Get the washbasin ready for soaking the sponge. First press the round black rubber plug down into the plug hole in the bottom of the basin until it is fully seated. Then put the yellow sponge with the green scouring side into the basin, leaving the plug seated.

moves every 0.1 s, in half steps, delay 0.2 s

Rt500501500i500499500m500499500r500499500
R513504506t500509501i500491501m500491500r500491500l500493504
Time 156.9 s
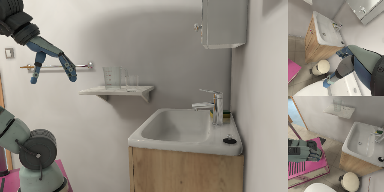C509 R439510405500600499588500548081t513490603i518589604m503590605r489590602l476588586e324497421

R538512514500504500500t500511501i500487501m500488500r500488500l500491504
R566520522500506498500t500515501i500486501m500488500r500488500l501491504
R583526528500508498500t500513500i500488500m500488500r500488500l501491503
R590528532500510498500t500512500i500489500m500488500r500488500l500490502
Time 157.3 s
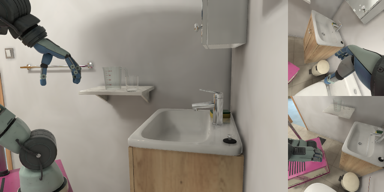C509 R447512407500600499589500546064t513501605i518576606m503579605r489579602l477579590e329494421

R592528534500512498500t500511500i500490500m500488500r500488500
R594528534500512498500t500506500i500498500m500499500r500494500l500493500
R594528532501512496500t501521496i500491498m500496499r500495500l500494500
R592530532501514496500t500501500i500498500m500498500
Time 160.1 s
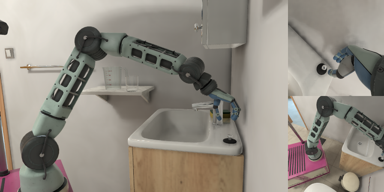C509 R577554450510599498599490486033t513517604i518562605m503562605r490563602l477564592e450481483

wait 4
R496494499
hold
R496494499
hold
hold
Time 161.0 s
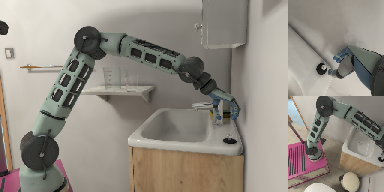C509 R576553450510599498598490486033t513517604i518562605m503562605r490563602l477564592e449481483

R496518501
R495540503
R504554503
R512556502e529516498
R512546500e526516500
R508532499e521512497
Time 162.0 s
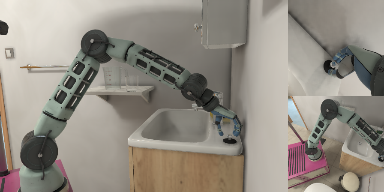C509 R579570451510599499598490486033t513517604i518562605m503562605r490563602l477564592e456485482

hold
hold
Rt500504500i500496500m500497500r500495500l500496500
Rt500505500i500495500m500496500l500495500
Rm500496500r500495500
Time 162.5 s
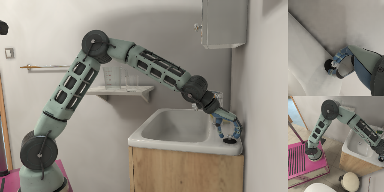C509 R579571451510599499598490486032t513517604i518562605m503562605r490562602l477564592e456485482

Rt500504500i500495500m500496500r500495500l500495500
Ri500495500m500496500r500495500l500495500
Rt500503500i500495500m500496500r500495500l500495500
Rt499503500i500499500m500496500r500494500l500494500
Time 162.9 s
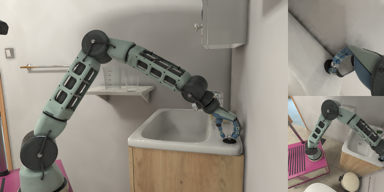C509 R579571451510599499598490486021t513523604i518556605m503556605r490555602l476557592e456485482

Rt499503500i500501500m500496500r500494500l500494500
Rt500503500m500496500r500494500l500494500
Ri500497500m500499500r500498500l501498500
Rt501508498i500494499m500499499
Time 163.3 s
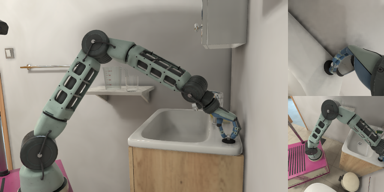C509 R579571451510599499598490486017t513525604i518555605m503553605r490548602l476550592e456485482

Rt501514495i500491497m500497498
Rt501513496i499493498
Ri499492498m500495499r500499500l500499500
hold
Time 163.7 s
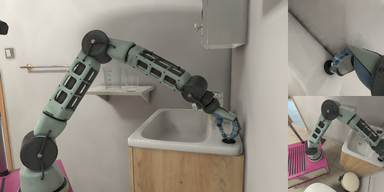C509 R579571451510599499599490486013t513527604i518553605m503553605r489548602l477550592e456485482

hold
Rm501495498
hold
R495494503
R485480518500498498500
R472468536
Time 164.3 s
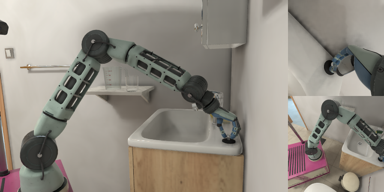C509 R579571451510599499598490486013t513527604i518553606m503553605r490547602l477549592e456485482

R457468558500496500500
R446480579500494500500
R442492589500494500500e440482540
R444504593500494500500
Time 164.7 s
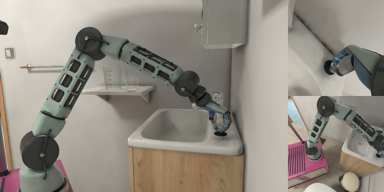C509 R571565463511599499599489489013t513527604i518553606m504553605r490547602l477549592e446480486

R449514596500494500500
R454522590500494502500
R460532593500492502500
R464538594500492500500
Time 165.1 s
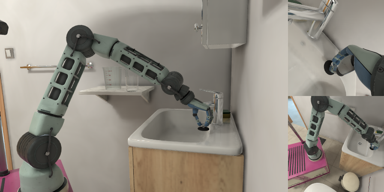C509 R560568483511599499599489494013t513527604i518553606m504553605r490547602l477549592e436478494

R466546590500492500500
R469552586500494500500
R474556583500494500500
R474556579
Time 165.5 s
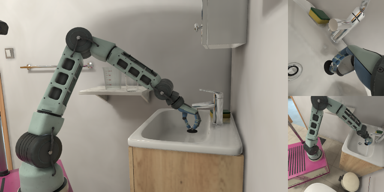C509 R553579503511599500599489499013t513527604i518553606m504553605r490547602l477549592e433480502

R479546560502496500500
R484534542
R491516519t500513496i500492497
Rt500512497
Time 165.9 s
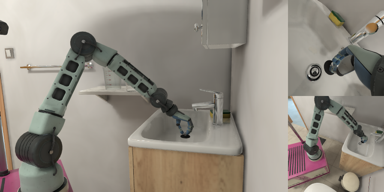C509 R549589516511599501599489502013t513527604i518553606m504553605r490547602l477549592e434483508

R498496500
Ri499493498
hold
hold
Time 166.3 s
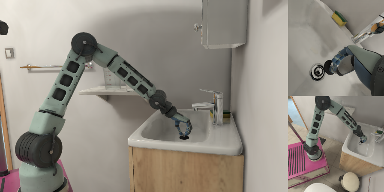C509 R549590517510599501599490502013t512526604i518552605m504552605r490547602l477549592e434483509

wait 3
R500498500
hold
R500498498
hold
hold
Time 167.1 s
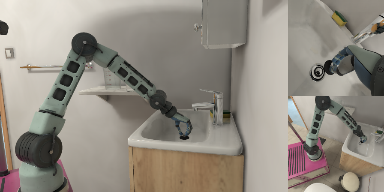C509 R549590517510599501599490502014t512526604i518552605m504553605r490547602l477549592e434483509

R495514505
R492532513500500502500
R494544513t502512496
R495550509499500504500
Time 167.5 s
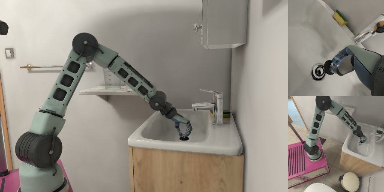C509 R548594519510600501600490502014t512526604i518552605m504553605r490547602l477549592e436485509

R495544505
R495532503
R498520500
R498514500
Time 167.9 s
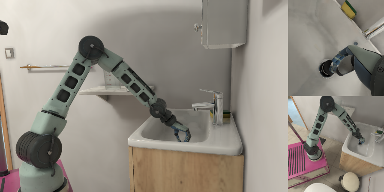C509 R548604520508600500600492502013t513526604i518552605m504552605r490547602l477549592e442487510

R498510500
R498506500t501513496
R498506500t501515495i500492497m500495498
R498506500t501517494i500491497m500494498
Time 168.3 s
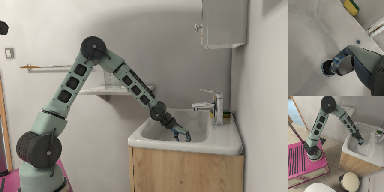C509 R548606520508600500600492502013t513526604i518552605m503552605r490547602l477549592e443488509

Rt502518494i500490497
Ri499491497
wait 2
Rt501516495i500495498m500495498
Rt500500501i500511501m500505500r500504501
Rt498476502i501537497m500527500r499521502l497511501
Rt500452492i501550489m499545494r499545496l495528498
Rt500451488i500545485m500548488r500551490l495546487
Rt501463483i499525487m501532488r501541485l499544479
